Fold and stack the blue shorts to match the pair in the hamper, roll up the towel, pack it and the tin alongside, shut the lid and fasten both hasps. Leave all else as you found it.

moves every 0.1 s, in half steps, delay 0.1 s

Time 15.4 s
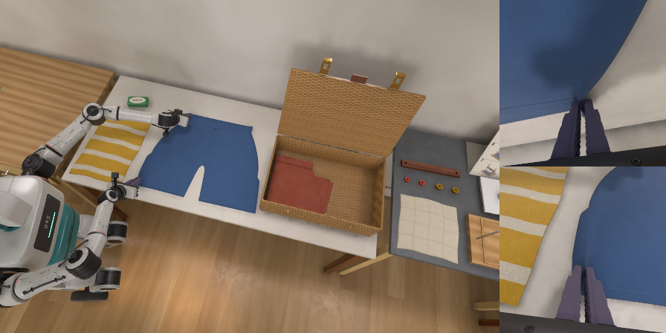C563 R374845405517574565597500475006e368765293 L428845500526574562408500539007e337779454

hold
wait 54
R505490495 L500500500
R512476491 L501492498
R518466491 L505484497
R520464489 L507482494
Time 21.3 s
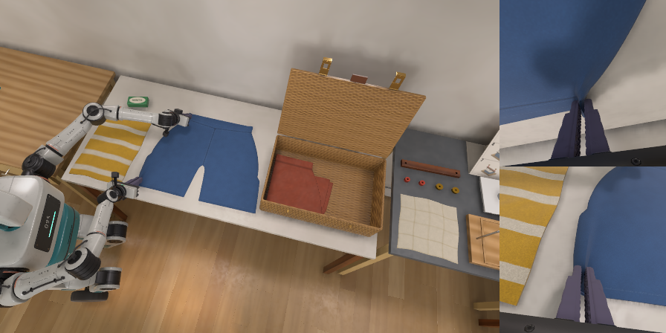C563 R375843404517574565597500476006e368763291 L428845500526575561408500538007e337778454

R522464488 L506482492
R524464487 L506482492
R524466487 L508484492
R524466487 L508484492
R527466484 L508484492
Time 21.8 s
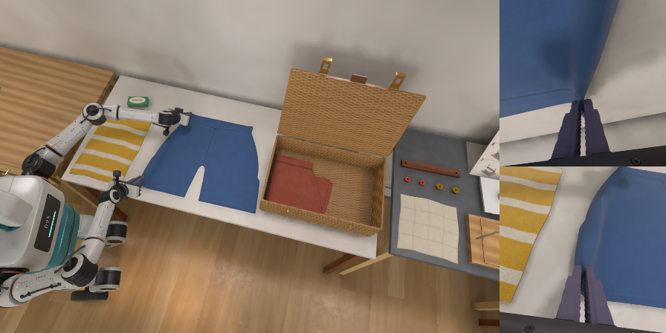C563 R381833401516574565597500476006e368760286 L429840498525575561408500538007e338777453

R527466484 L506484490
R527468484 L506484490
R529466486 L508486490
R531468483 L510486489
R530468482 L510486489
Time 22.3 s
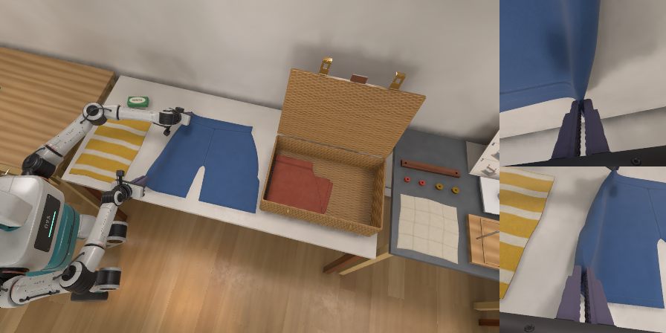C563 R388824397516575565597500476006e369759280 L431836496525575562408500538007e340775452

R532468481 L507484488
R535466482 L507484488
R536468480 L509486487
R538470479 L509488487
R540470479 L508488485
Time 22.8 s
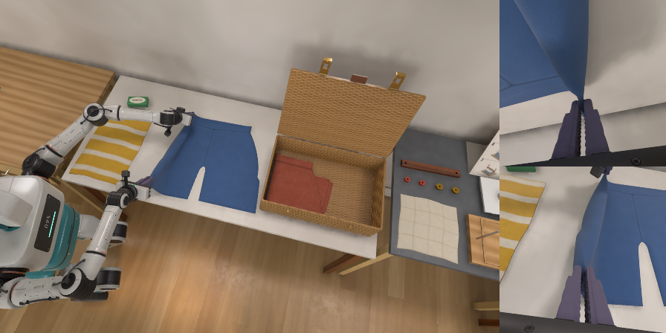C563 R397816392516574565597500476006e370760275 L434832493525575562408500538007e342773450

R539468477 L508486485
R539468477 L508486485
R538472479 L509488487
R524482487 L504494493
R507494496500502500500
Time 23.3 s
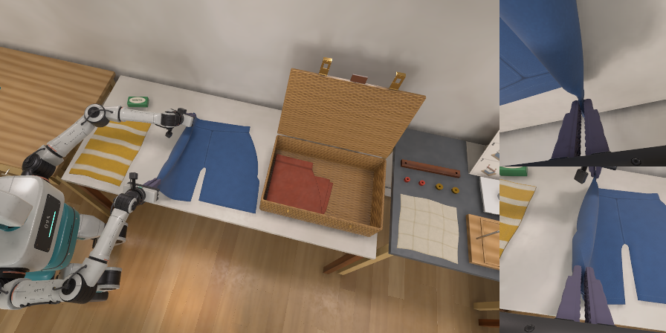C563 R408807386516574565597500476006e370761272 L436828488525575561408500538006e344772447

hold
R500500500
hold
hold
B505500500
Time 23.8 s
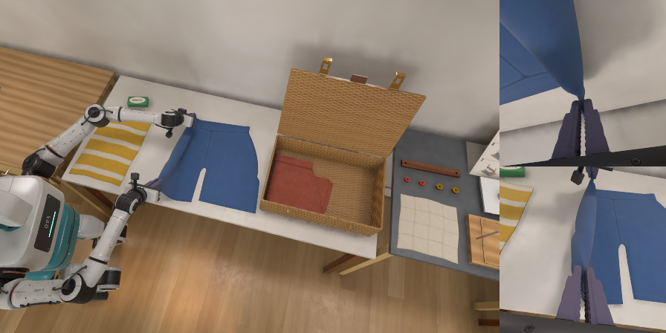C563 R409806386517574565597500475006e370761272 L436828488525575562408500538006e344772447

B515500500
B528500500
R504502499 B541500499
B551500499
B558500499
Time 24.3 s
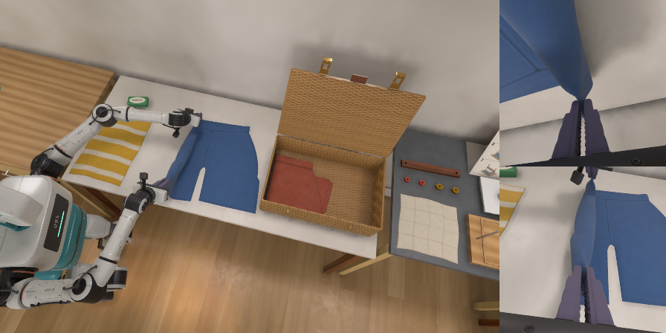C563 R418806386517574565597500475006e381760273 L445828488526575561408500538006e355772448

B561500500
B561500500
B558500500
L500498500502500499500 B552500499
B543500499
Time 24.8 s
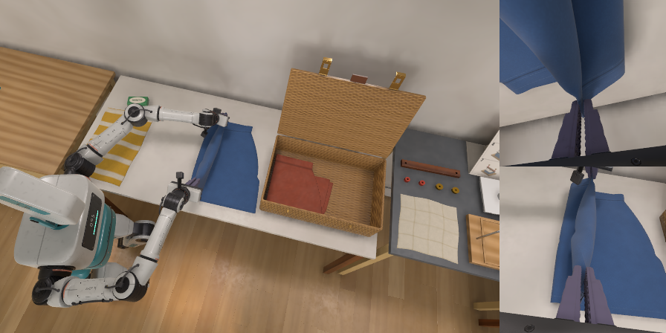C563 R454806387517574565597500475006e414761274 L481828489525575561408500539006e388772449

B531500500
B518500500
hold
hold
B500500500
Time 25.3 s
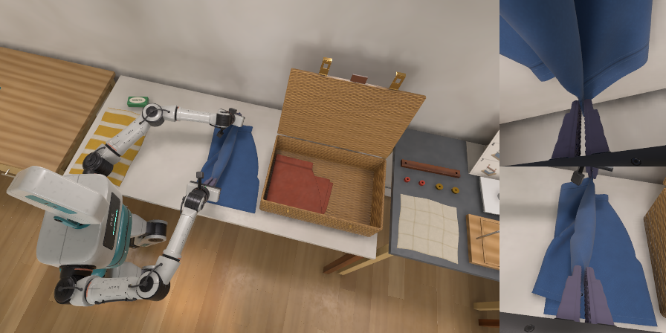C563 R469806387517575565597500475006e429761274 L496828490525574562408499539006e404772449

hold
hold
hold
hold
hold
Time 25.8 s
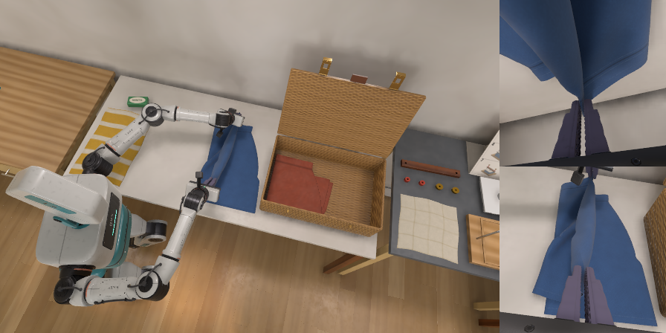C563 R468806387517574565597500475006e429761274 L496828490526574562408500539006e404772449

hold
hold
R523502484 L500498492
R543502468 L500496484
R550504464 L501494481
R549506466 L500496484
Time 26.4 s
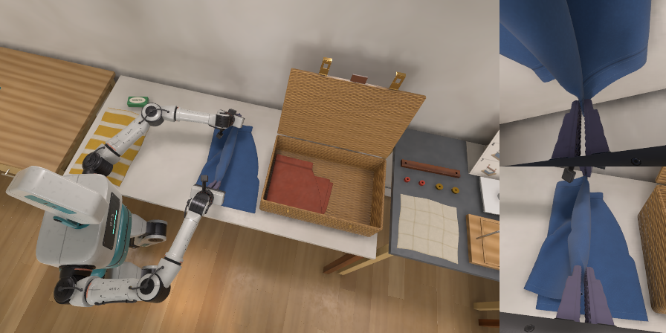C563 R475806383517574565597500474006e429762273 L496827487526574562408500539006e404772449

R547508469 L500500485
R544510472 L503500487500498500500
R542510478 L505500488
R541512483500500500500 L504500493
R540516487 L505502497
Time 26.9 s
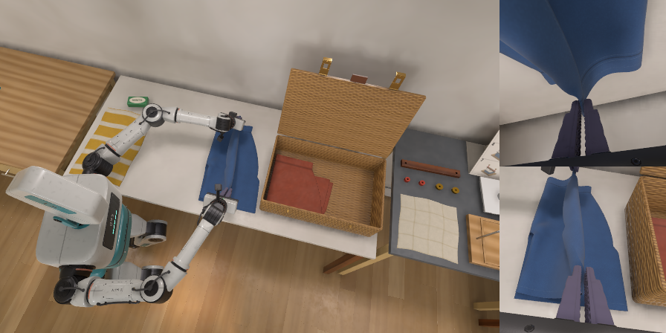C563 R487809376517574565597500475006e431768272 L497827483525574562408500538006e405771448

R536522488 L508504498
R537530490 L509510495
R537536490 L511512495
R533540491499500498500 L512514497
R529542492 L510516497
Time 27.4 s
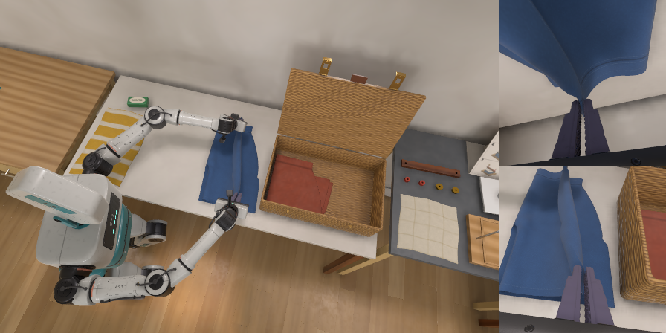C563 R497817373516574565597500475006e432774278 L499829482525574562407500538006e407772446

R525542493 L510516497
R521542494 L510516499
R517538495 L508516500
R515536496 L506518498
R514536496 L506518500
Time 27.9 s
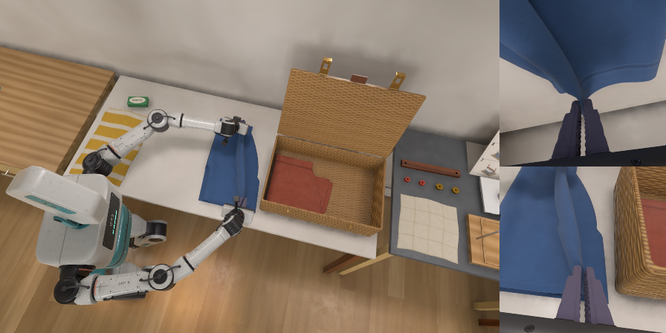C563 R503827372517574565597500475006e432781282 L501833482525574562407500538006e410774443

R512536499 L506520500
R512536499 L506522500
R508536500 L507520502
R506536500 L505522503
R504534501 L504522501
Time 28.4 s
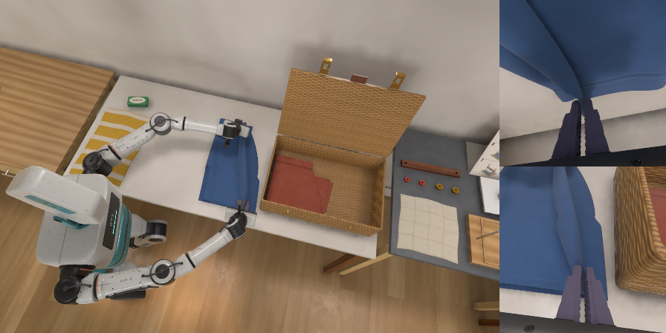C563 R506838371517574565597500475006e431786287 L503839482525574562407500538006e412777441

R502520501 L502514501
hold
hold
hold
R502500499500500500503 L501500502500500500503
R504500499500500500513 L501500502500500500513
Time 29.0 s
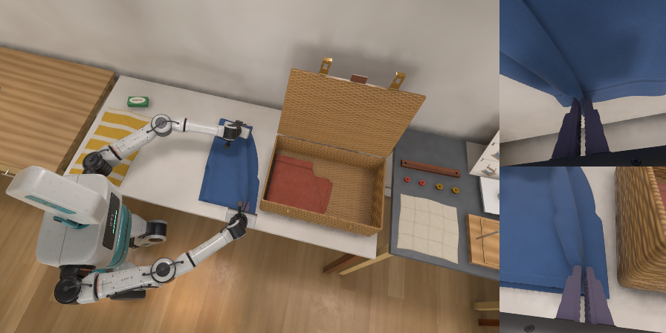C563 R506842372517574565597500475006e430789289 L504842482525574562407500538006e413779440

L502500499
R502498499500500500523 L502500499500500500523
L502498499
R502496499500500500512 L503496497500500500504
R501494496 L505494497
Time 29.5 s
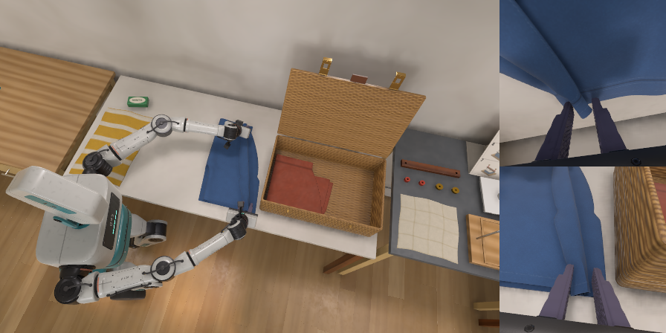C563 R507842371517574565597500475033e430789291 L504841482525574562407500538034e413779440

R498492494500500500503 L505490495500500500503
R499488490 L504484493
R499482488500500500504 L504478491500500500503
R496478485 L503474489
R493476483 L500470485
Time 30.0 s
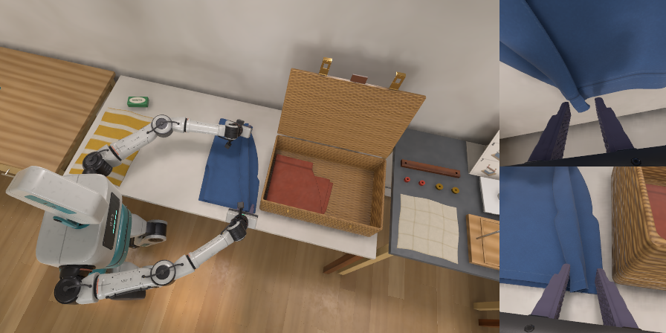C563 R507838369517574565597500475040e431787287 L505837480525574562407500538040e414778439

R485466481 L489462482
R470456481 L473456478
R455444479 L457444472
R446442477 L450442470
R463462485 L468462482
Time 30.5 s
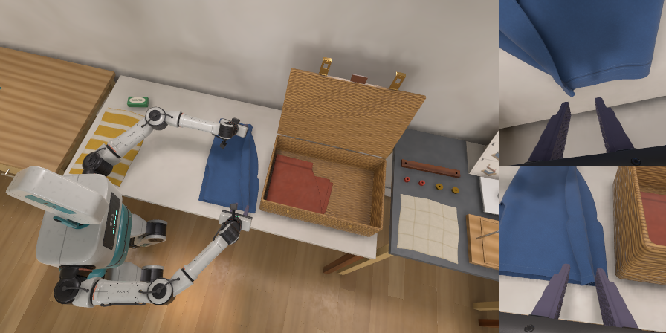C563 R501828364517574565597499475040e432781271 L500827474526574562408500538040e409771443

L488488495
hold
L500502500
L499500496500502500509
R500500500 L491502484498512501500
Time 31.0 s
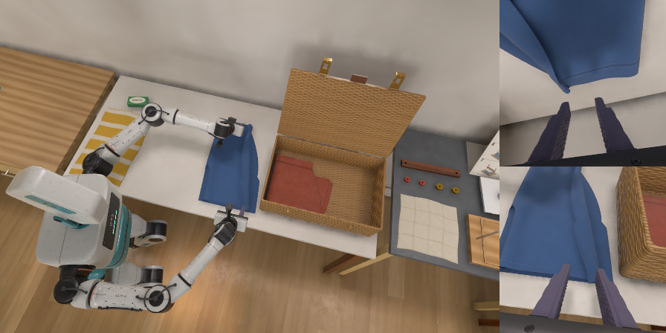C563 R496823362517574565597500475040e432778265 L496822472525574562408500538040e405768446

L482502472498522501518
L478500463499526502500
L479504462499528502520
L483506461497528503500
L483508461497526503508
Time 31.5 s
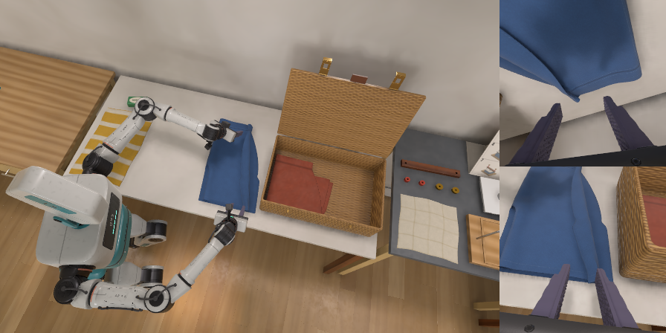C563 R496823362517574565597500475040e432778265 L491822463538575554418500557066e397768454

L483508461499526502500
L485508460499528502509
L487510460497528503500
L487510460497526503509
L488512462497526503500
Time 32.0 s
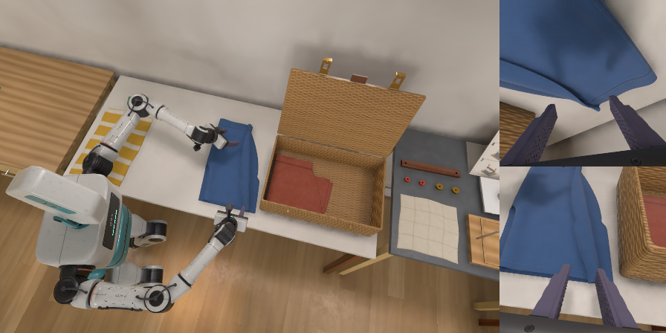C563 R496823362517574565597500475040e432778265 L487825452548577541436499577091e389769459

L489512459496526501508e478502512
L489514459498528501500
L489514459499528502505
L491520457499528504500
L493528452499528504505
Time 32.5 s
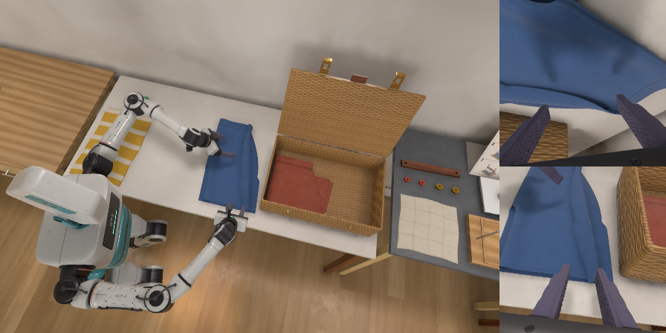C563 R496823362517574565597500475040e432778265 L484828441556579526458500591105e383771463

L496538447499530502500
L500544444497530503505
L504544445499528504500
L507542450499528504505
L512532461499530502500
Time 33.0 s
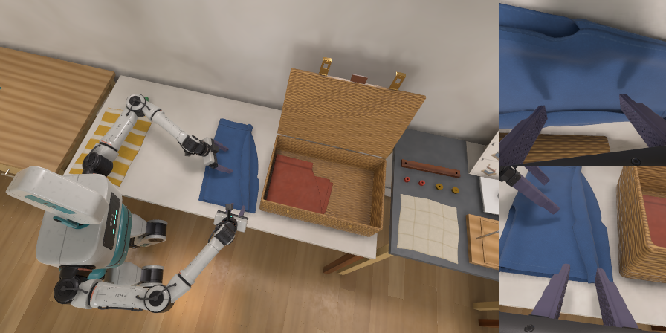C563 R496823362517574565597500475040e432778265 L484839426558581510484499599120e384774463

L518522474499528502500
L527510484499518502500e520494489
L535502491
L540498495
L546500500
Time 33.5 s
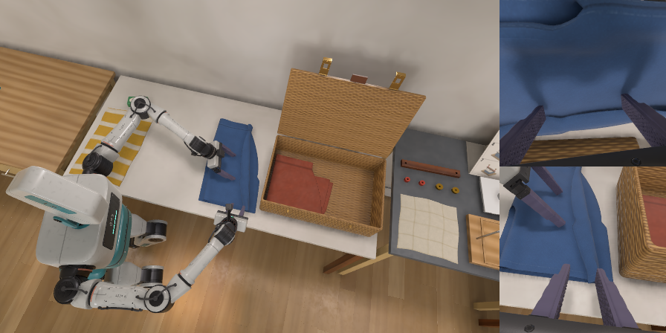C563 R496823362517574565597500475040e432778265 L491843421557582499501500600120e389774460

L552500501
L554500500
L550500501
L548498502
L546500500
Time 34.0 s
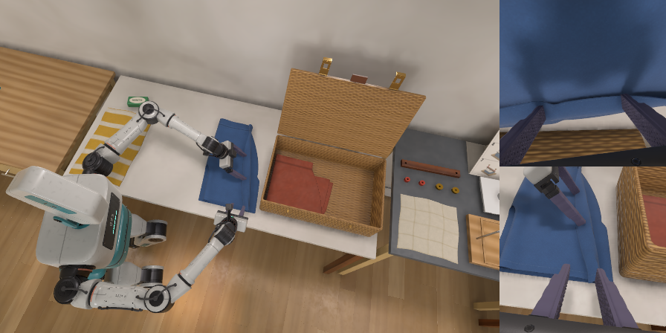C563 R496823362517574565597500475040e432778265 L504843421557582499501500600120e399774454

L546498500
L544496501
L540494502
L531494500
L521492501
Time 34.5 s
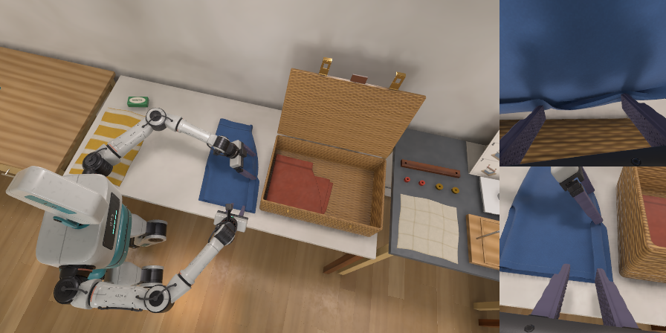C563 R496823362517574565597500475040e432778265 L517842421557582499501500600120e407776446

L508482500
L499470502
L488456501
L478444502e479468516
L469432502
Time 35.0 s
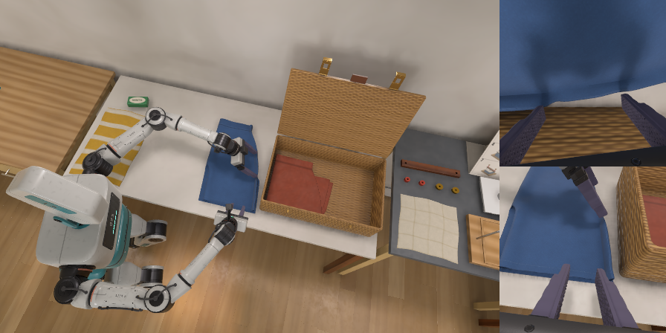C563 R496823362517574565597500475040e432778265 L518836421557582499501500600120e408774445

L465432501
L477456500
L492486500
hold
hold
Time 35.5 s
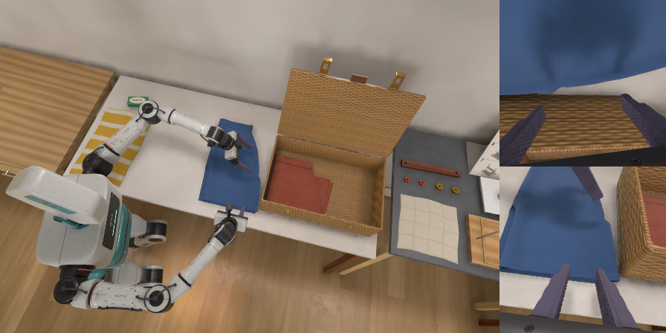C563 R496823362517574565597500475040e432778265 L511823422557582499501500600120e402767449

R483484490494498500503 L474482482499486504495
R465468478488496501506 L449462464496474509490
R458462474487494499500 L441450456497470511500
R458466476487494499510e490454480 L444454459497468511489
R461470477486494502500e490458486 L445458463497468511500
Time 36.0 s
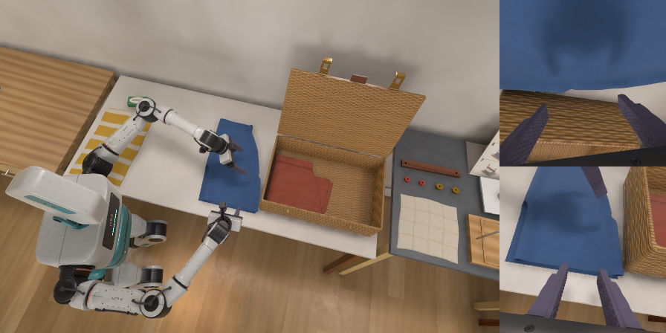C563 R489817358515579560598497478050e431772261 L501815414552585508482502598105e402762448

R461468479486494502503 L445458463495470512495
R464472483485494500500 L448462466495470512500
R465474485487494499503 L450468470495468514495
R465478487488494501500 L452474476497468513500e506466469
R468480490486494502504 L454478477497470511495
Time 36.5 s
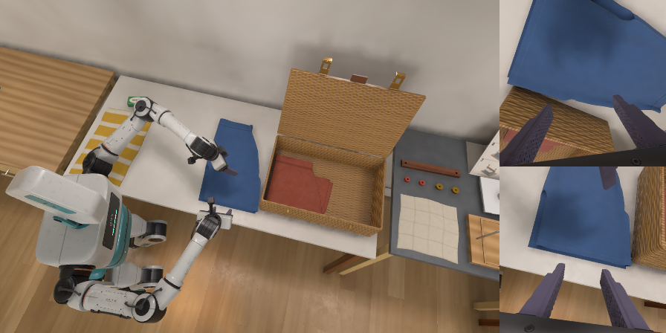C563 R480810353513585551598495483056e428762258 L488806406540590517456503590095e403753442

R472484495485494500500 L458484484495470512500
R473488499487494499500 L460490490495470512500
R473490499488494501500 L463496493490470509500
R473492501490496501500 L465498495485472506495
R476492504490496501500 L465500499485472506500
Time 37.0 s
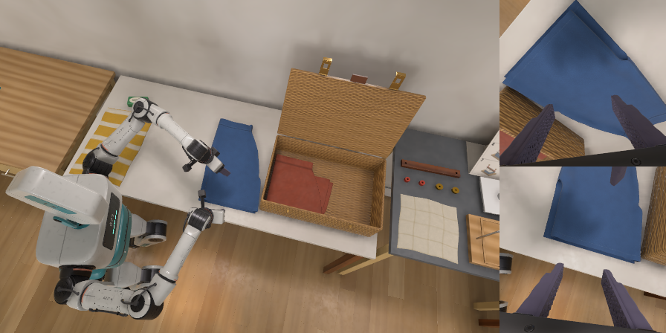C563 R471805351510591540599493490060e426756261 L476802401524595520430503571085e404747437

R476494504490496501503 L466502497485472506500
R478494502490496501500 L468502498483474505500
R478494502489496499505 L468500498483474505495
R476494504490494501500 L467498501485472504500
R478496504492494500500 L469500500485472504500
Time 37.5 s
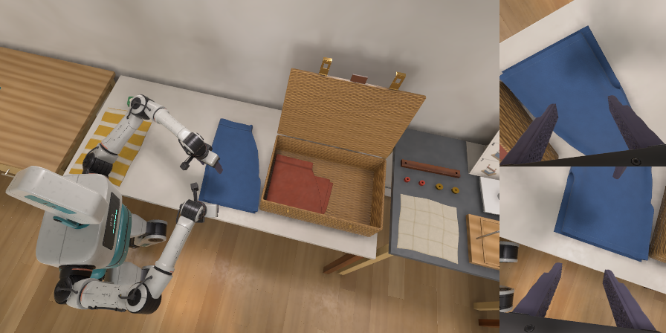C563 R465803352510595531599492494065e425752264 L467802401516598511414509550080e400749442

R480496503492496500500 L471500500483472505500
R478496504490496501500 L471500500483472505495
R479496506490496501500 L473500501485472504500e479502520
R481496505489496499503 L475500500485472504500
R482498503489496499500 L476500502483472505500
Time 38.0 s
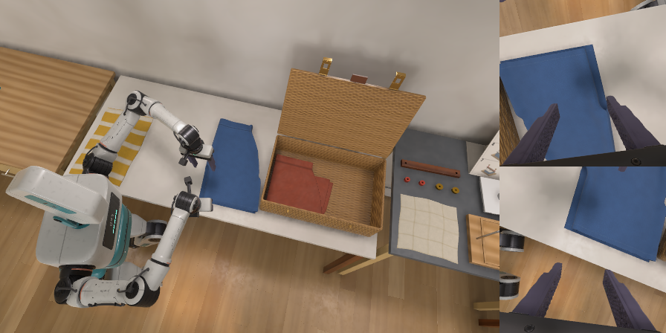C563 R459802353508597523600492500065e424749269 L459802401512599499403511523075e395750448

R483498505492496500505 L476500504483474505495
R483498505492496500500 L478500504485474506500
R486498504492496500500 L480500503485474506500
R492500502494498500500 L486500502490484503500
hold
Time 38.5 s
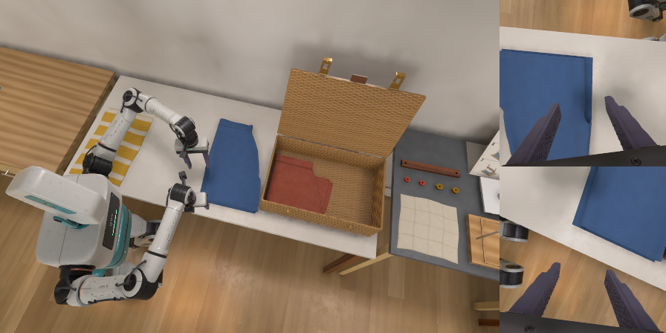C563 R455802354508599515600491504070e423746274 L453802402509599487400509497070e389753454

R499500498
hold
B500500499
B500500490
B500500473
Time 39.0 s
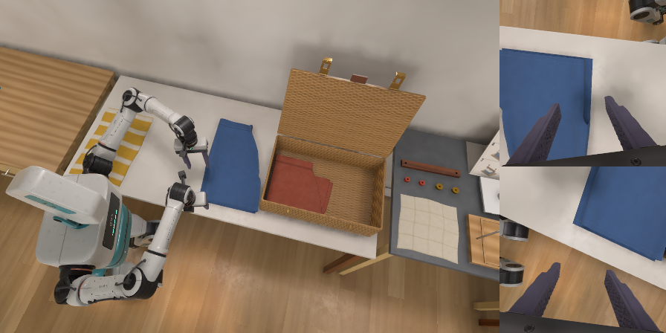C563 R454802354509599514600491503070e423746275 L453802401509599486400509497070e388754455

L501500498 B500500456
R501500498 B500500444
L501500498 B500500439
R499500498 B500500441
B500500450
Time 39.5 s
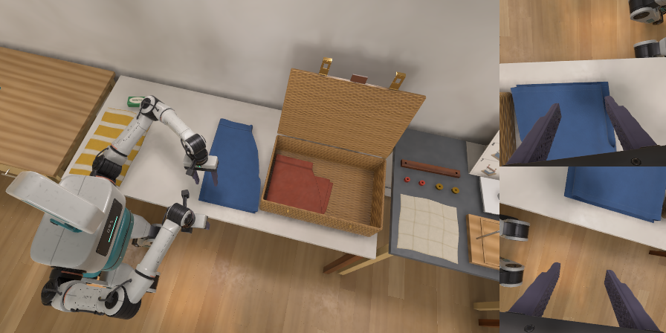C563 R456802332511599513598491485070e412746262 L464802378506599485402509515070e408754445

B500500464
B500500482
R501500502 L501500504 B502500496
R501500504 L499500504 B507500501
L501502502 B515500501
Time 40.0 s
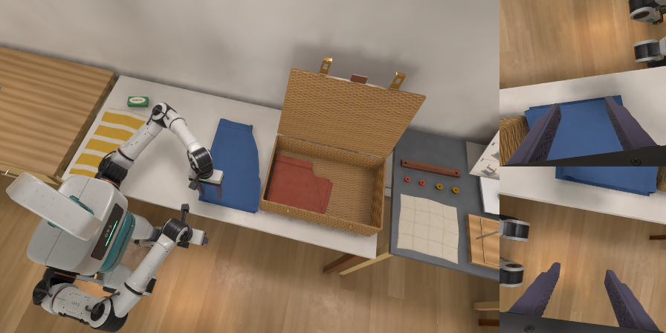C563 R456802321512599512597491476070e403746254 L468801367505599485403509524070e421754436

B522500500
B528500500
B534500500
B540500500
B546500500
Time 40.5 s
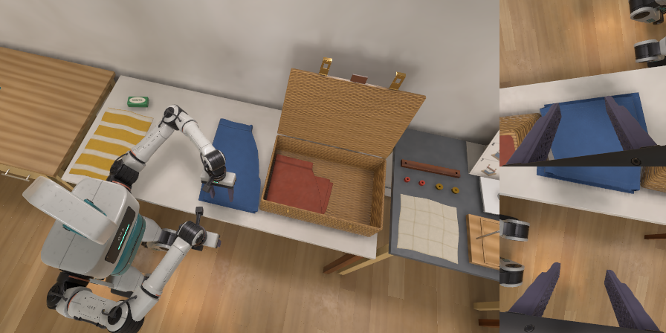C563 R468802319512599511597491476070e416746251 L480802365505599484403509524070e433754433

B551500500
B555500500
B559500500
B563500500
B566500500
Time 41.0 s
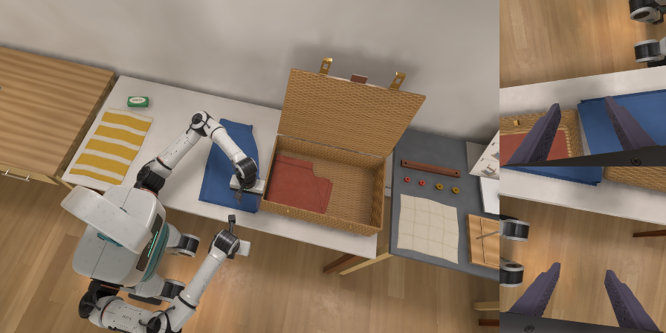C563 R496802311512599512597491476070e444746244 L508802358505599485403509524070e461754426

B568500500
B570500500
B571500500
B572500500
B571500500
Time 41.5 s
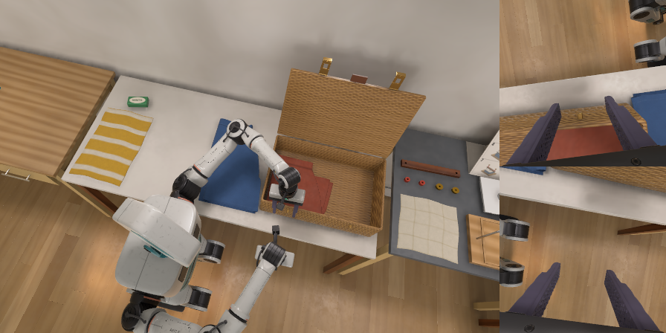C563 R537802301512599512597491476070e481746235 L549802347505599485403509524070e498754417

B570500500
B569500500
B567500501
B564500501
B560500500
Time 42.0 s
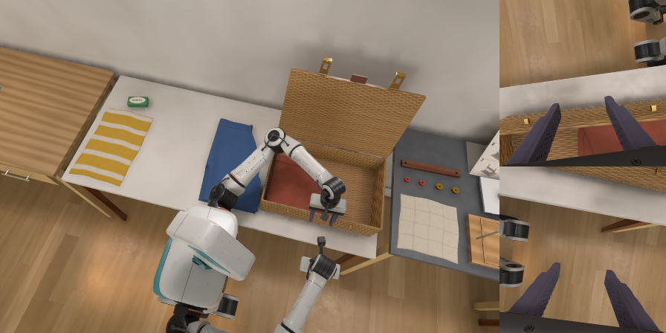C563 R571802293512599512597491476070e518746225 L582802339505599485403509524070e535754407

B556500500
B552500500
B547500500
B541500500
B535500500
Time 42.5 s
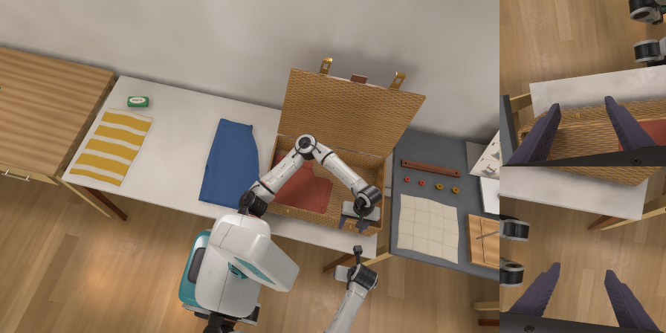C563 R600802285512599512597491476070e548746218 L612802331505599485403509524070e564754400

B529500500
B523500500
B516500500
B510500500
hold
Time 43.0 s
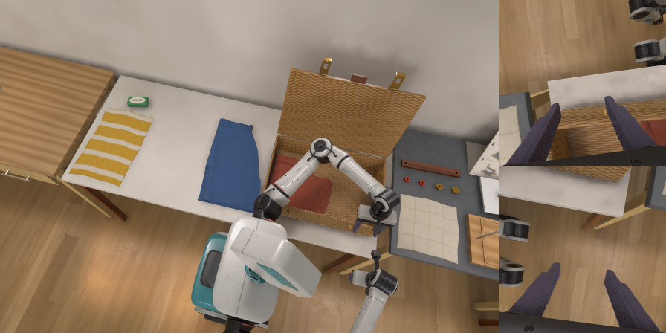C563 R615802282512599512597491476070e562746214 L627802328505599485403509524070e579754396

B500500504
B499500511
B500500518
B501500525
L501500502 B501500531
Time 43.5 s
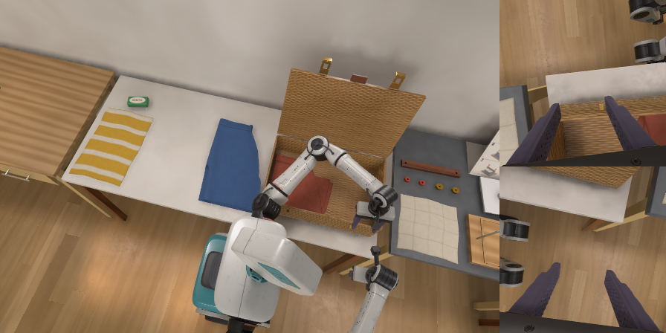C563 R616802286512599512598491480070e565746216 L625802333506599485402509520070e576754399

B500500538
R499500502 B500500544
B500500549
B500500554
L498500501 B500500559
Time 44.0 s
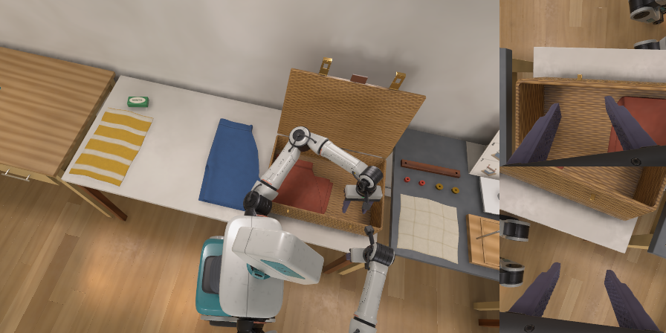C563 R615802305509599514600491496070e576746227 L617802353508599486400509504070e559754409

L498500501500498500500 B500500564
B500500568
R501500502500498500500 B500500572
B500500575
L499500502 B500500578
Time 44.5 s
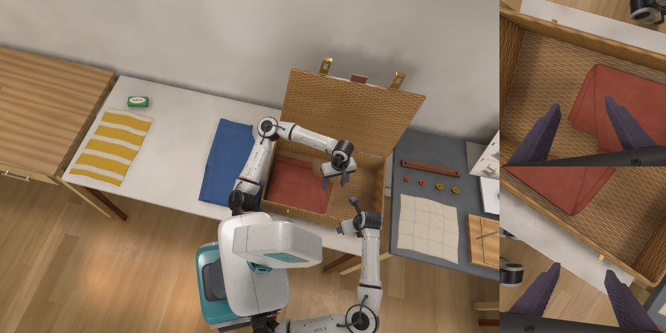C563 R608802335505599516597491523070e590746248 L597802381512599488403509477070e528754421

B500500580
B500500582
B500500583
B500500583
B500500583
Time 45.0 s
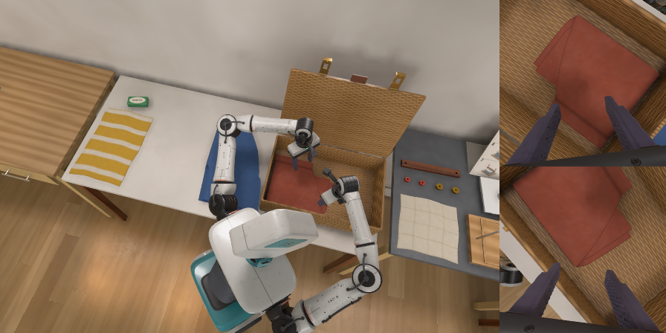C563 R590802366500599516585491552070e599746278 L565802407515599493415509448070e487754423

B500500583
B500500582
B500500580
B500500577
B500500574
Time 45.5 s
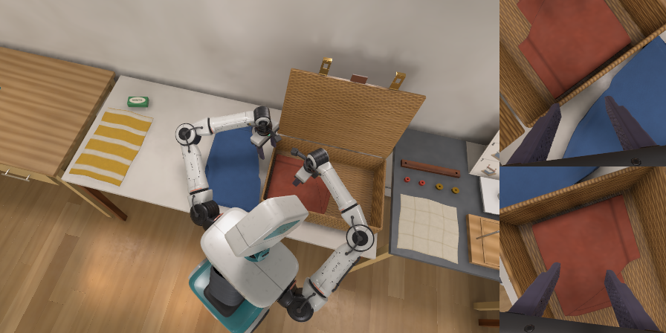C563 R562802390495599516565491575070e599746310 L526802422516599498435509425070e447754413

B500500571
B500500567
L502500499 B500500563
B500500559
B500500553
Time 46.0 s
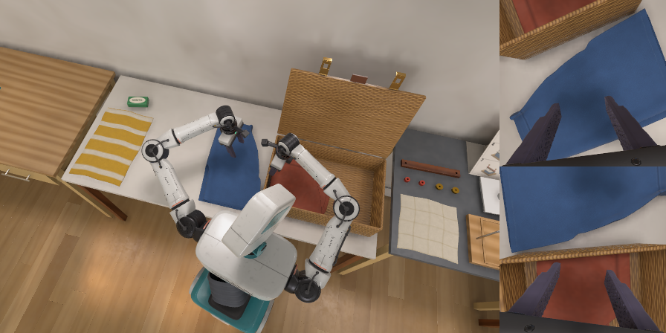C563 R537802402492599514545491589070e591746336 L495802424517599501455509411070e417754395

B500500547
R502500499 B500500542
B500500536
B500500530
L502500499 B500500523
